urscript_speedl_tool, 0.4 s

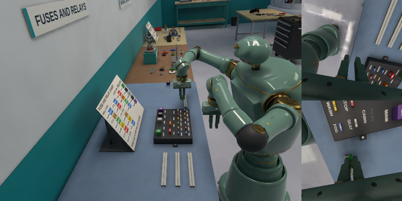R 149 667 1233, 1 100 1, -100 0 10, 8. L 245 613 834, -1 100 1, -100 -1 9, 15. Base. Camera 765, -4 48 88, 100 8 0

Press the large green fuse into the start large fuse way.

speedl(in_tool([0.207, 0.099, -0.007, 0.00, 0.00, 0.00]), a=5) # right
rq_move(255) # right
speedl(in_tool([0.000, 0.000, 0.000, 0.00, 0.00, 0.00]), a=5) # left
rq_move(220) # left
set_base([0.000, 0.000, 0.000])
